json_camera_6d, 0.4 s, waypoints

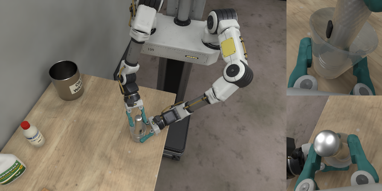R -23 110 919, 24 96 11, -95 26 -20, 42. L -19 170 992, -89 44 -4, -39 -72 57, 68. Camera 919, 1 -62 -78
{"right": {"position": [-0.023, 0.110, 0.919], "rotation": [0.219, 0.062, -0.974, -0.946, 0.259, -0.196], "gripper": 0.042}, "left": {"position": [-0.019, 0.170, 0.992], "rotation": [-0.226, -0.527, -0.819, -0.385, -0.724, 0.572], "gripper": 0.068}}

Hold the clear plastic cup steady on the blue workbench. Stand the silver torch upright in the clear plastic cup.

{"right": {"position": [-0.023, 0.106, 0.919], "rotation": [0.219, 0.063, -0.974, -0.946, 0.259, -0.196], "gripper": 0.043}, "left": {"position": [-0.019, 0.171, 0.991], "rotation": [-0.226, -0.526, -0.820, -0.385, -0.725, 0.571], "gripper": 0.072}}
